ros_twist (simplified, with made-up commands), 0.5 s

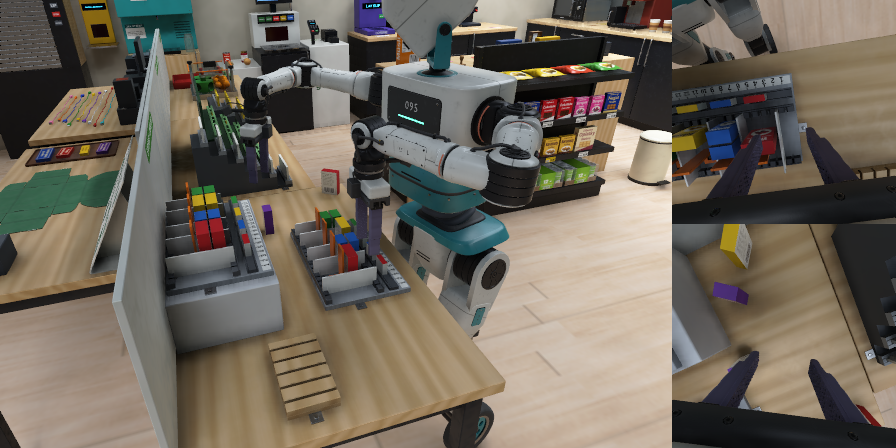R 428 -373 153, 4 -4 -100, -72 -69 0, 76. L 380 140 149, 1 0 -100, 24 97 0, 67. Base. Camera 912 887 706, -45 -75 -49, -85 53 -3

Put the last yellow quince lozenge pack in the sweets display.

right_twist: {linear: {x: 0.149, y: -0.040, z: -0.013}, angular: {x: 0.44, y: 0.18, z: -1.32}}
right_gripper: {position: 0.076}
left_twist: {linear: {x: -0.060, y: 0.245, z: 0.017}, angular: {x: -0.01, y: 0.01, z: 0.00}}
left_gripper: {position: 0.067}
cmd_vel: {linear: {x: 0.000, y: 0.000}, angular: {z: 0.000}}
